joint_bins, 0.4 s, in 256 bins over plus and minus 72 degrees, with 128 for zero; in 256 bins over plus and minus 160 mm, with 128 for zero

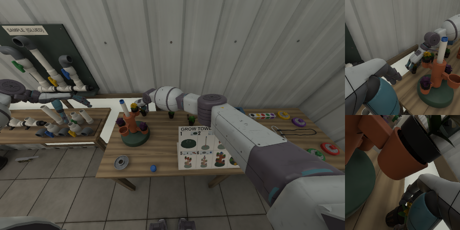R joints 79 0 -96 48 82 -32 -32, 818 225 66, 25 -7 -97, 27 96 0, 43, tips 21 25 153, 30 89 154, 6 89 154. L joints 37 70 -23 81 111 -71 -29, 614 540 282, -21 -38 -90, -87 50 0, 119, tips 22 14 152, 30 -130 154, 6 -130 154. Torso joints 549. Base. Camera 133 -3 785, 66 -2 -75, -4 -100 0

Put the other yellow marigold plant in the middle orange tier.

133 131 126 135 127 126 135 62 128 128 128 128 128 128 128 128 128 128 128 128 128 128 128 128 255 128 128 128 128 128 128 128 128 128 128 128 128 128
